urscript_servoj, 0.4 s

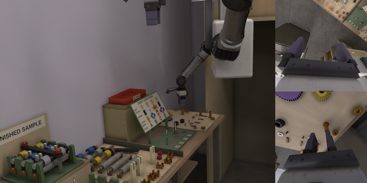R joints 6 81 -53 87 81 -43 -9, 286 -609 94, 0 0 -100, 26 -96 0, 28. L joints 12 125 12 104 130 -103 19, 327 461 729, 0 0 -100, 0 -100 0, 94. Torso joints 498. Base. Camera 173 1678 756, 18 -95 -23, -98 -17 -7
servoj([0.1013, 1.4192, -0.9271, 1.5201, 1.4076, -0.7510, -0.1649]) # right
rq_move(179) # right
servoj([0.2148, 2.1792, 0.2033, 1.8132, 2.2768, -1.7982, 0.3234]) # left
rq_move(0) # left
set_torso([0.498])
set_base([0.000, 0.000, 0.0000])

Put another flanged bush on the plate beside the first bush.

servoj([0.0995, 1.3817, -0.9236, 1.4181, 1.4572, -0.7406, -0.2677]) # right
